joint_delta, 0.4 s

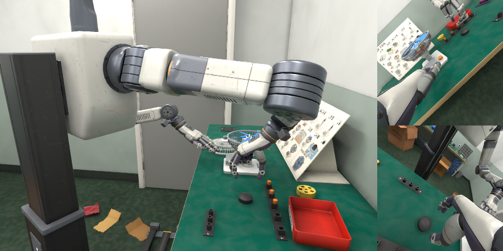R joints 71 79 -95 102 119 -76 -107, 359 -367 962, -1 -1 -100, -49 87 0, 60, tips 15 10 125, 24 84 125, 6 84 125, -10 40 66, -22 39 60. L joints 33 20 -54 99 49 -61 -15, 475 -44 907, 3 -8 -100, -37 93 -9, 29, tips 56 -104 74, 26 -141 100, 4 -153 102, -18 -145 97, -40 -122 85. Torso joints 809. Base. Camera -334 -716 1356, 72 63 -29, 65 -76 -1

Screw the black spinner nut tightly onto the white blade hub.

R461476461464491550431501t500500500i500500500m500500500r499500499l500500500 L498500499498499503498501t500500500i500497496m500500500r500500500l500499500 T503 B500500500
